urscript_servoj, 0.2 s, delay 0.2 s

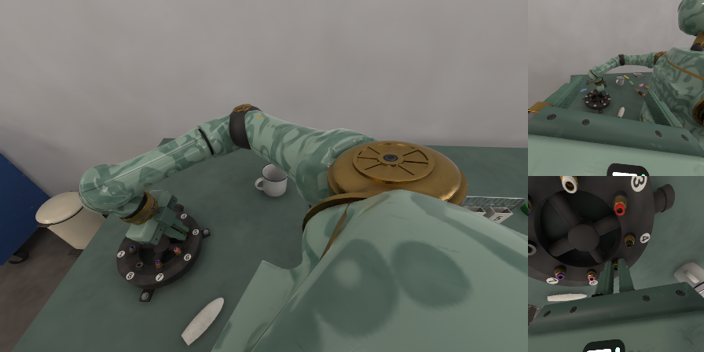R joints 82 35 -91 99 129 -130 -86, 424 -210 60, -24 -28 -93, 33 -93 19, 10. L joints 21 48 30 129 -72 94 -63, 314 240 408, 10 -99 -7, -99 -10 -12, 110. Torso joints 338. Base. Head -61 44. Camera 106 -72 529, 35 -63 -69, -87 -48 0
servoj([1.4279, 0.6127, -1.5813, 1.7224, 2.2568, -2.2748, -1.4940]) # right
rq_move(232) # right
servoj([0.3617, 0.8387, 0.5232, 2.2492, -1.2532, 1.6410, -1.0983]) # left
rq_move(0) # left
set_torso([0.338])
set_base([0.000, 0.000, 0.0000])
set_head([-1.0647, 0.7678])

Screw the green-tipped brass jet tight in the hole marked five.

servoj([1.5671, 0.5990, -1.7626, 1.7213, 2.2386, -2.0806, -0.7229]) # right
rq_move(238) # right
servoj([0.3611, 0.8387, 0.5234, 2.2474, -1.2531, 1.6424, -1.1004]) # left
set_base([0.000, 0.000, 0.0001])
